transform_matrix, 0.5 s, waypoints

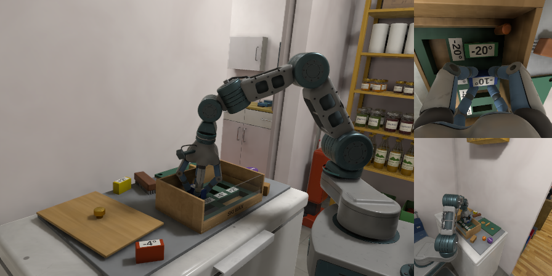R 536 61 69, 13 -4 -99, 53 -84 10, 36, tips 0 -28 157, 29 0 157, 0 27 157, -28 0 157. Base. Camera 76 836 465, 48 -84 -25, -86 -50 6
matrix: 0.839 0.528 0.135 0.536 0.537 -0.843 -0.037 0.061 0.094 0.103 -0.990 0.069; gripper: 0.036; thumb: 0.000 -0.028 0.157; index: 0.029 0.000 0.157; middle: 0.000 0.027 0.157; ring: -0.028 0.000 0.157
base: 0.000 0.000 0.000

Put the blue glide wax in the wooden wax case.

matrix: 0.838 0.528 0.135 0.536 0.537 -0.843 -0.037 0.061 0.095 0.103 -0.990 0.063; gripper: 0.047; thumb: 0.000 -0.034 0.157; index: 0.035 0.000 0.157; middle: 0.000 0.034 0.157; ring: -0.034 0.000 0.158
